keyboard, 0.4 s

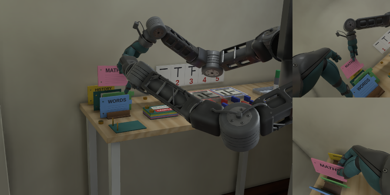R -94 357 1520, -42 81 -40, -41 23 88, 0, tips 15 38 124, 24 54 126, 6 53 125, -10 41 57. L -72 339 1316, -34 67 67, 12 73 -67, 96, tips 15 12 123, 23 -106 124, 6 -106 125, -10 -40 66. Base. Camera 541, 0 30 95, 100 -2 0

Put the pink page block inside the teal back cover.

R> d18 r3 s70 k16 e1 l3 x1 ring 0 2 -1
